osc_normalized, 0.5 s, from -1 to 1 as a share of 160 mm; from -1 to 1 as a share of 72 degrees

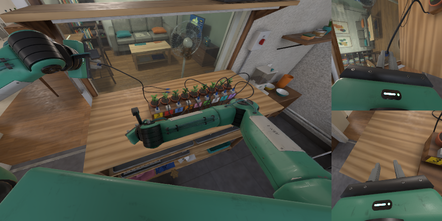R 404 206 127, 44 61 -66, 81 -59 0, 39. L 546 347 381, 84 4 -54, -54 1 -84, 11. Base. Head 6 49. Camera 132 12 605, 65 7 -76, 11 -99 0

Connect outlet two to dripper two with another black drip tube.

[0.002, -0.002, 0.000, 0.000, 0.000, 0.000, 0.28, -0.062, 0.146, 0.120, 0.048, 0.081, -0.108, 0.99, 0.000, 0.000, 0.000, 0.000, 0.000]
